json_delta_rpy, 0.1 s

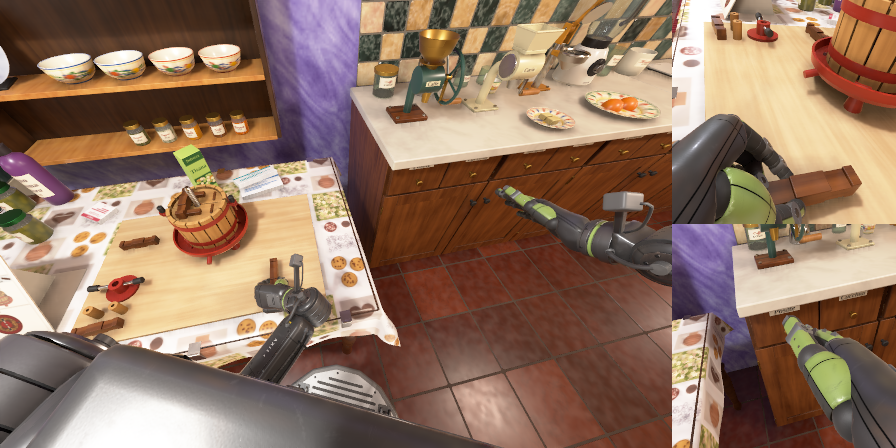R 460 -241 285, 7 67 -74, 99 -10 1, 28, tips 55 104 74, 26 141 100, 5 154 102, -18 145 97, -40 123 85. L 348 259 37, 64 28 -72, 41 -91 1, 8, tips 15 -30 124, 16 -61 125, 6 -44 70, -10 -40 62, -21 -39 56. Base. Camera 95 15 675, 61 14 -78, 22 -98 0

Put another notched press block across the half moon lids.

{"left": {"position": {"x": 3.1, "y": 4.6, "z": 13.3}, "rotation": {"roll": 0.1, "pitch": 0.1, "yaw": -1.5}, "grip": 0.00, "middle": {"middle_x": 0.0, "middle_y": -0.1, "middle_z": -1.6}, "ring": {"ring_x": 0.1, "ring_y": 0.1, "ring_z": -1.6}}}
